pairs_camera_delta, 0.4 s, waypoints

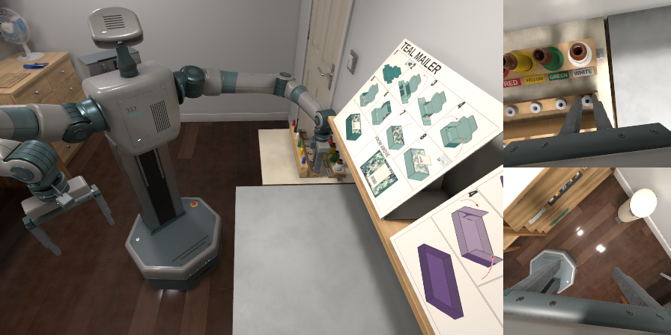R -454 181 734, 0 75 66, -73 46 -51, 128. L 292 2 1235, 1 75 66, 3 66 -75, 24. Base. Camera 856, 0 -75 -66

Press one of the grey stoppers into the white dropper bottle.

R: position x=+0 y=+0 z=+0 rotation rx=+0.0 ry=+0.0 rz=+0.0 | L: position x=+24 y=-32 z=-27 rotation rx=-0.1 ry=+0.0 rz=+0.0 grip=-24 | base forward=+0 left=+0 turn_left=+0.0
